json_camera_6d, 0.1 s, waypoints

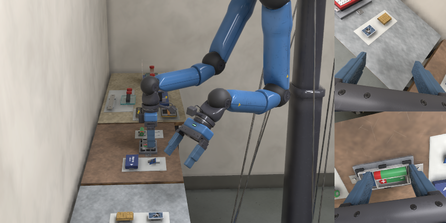R -64 114 2024, 1 95 30, 4 30 -95, 73. L 36 142 1606, -58 80 -12, -59 -31 75, 94. Base. Camera 751, -1 -95 -30
{"right": {"position": [-0.064, 0.114, 2.024], "rotation": [0.999, -0.018, 0.036, 0.040, 0.301, -0.953], "gripper": 0.073}, "left": {"position": [0.036, 0.142, 1.606], "rotation": [-0.559, -0.508, -0.655, -0.588, -0.313, 0.746], "gripper": 0.094}, "base": [0.000, 0.000, 0.000]}

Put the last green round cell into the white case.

{"right": {"position": [-0.064, 0.098, 2.025], "rotation": [0.999, -0.023, 0.035, 0.040, 0.303, -0.952], "gripper": 0.073}, "left": {"position": [0.036, 0.141, 1.606], "rotation": [-0.559, -0.508, -0.655, -0.588, -0.313, 0.746], "gripper": 0.094}, "base": [-0.001, -0.001, 0.000]}
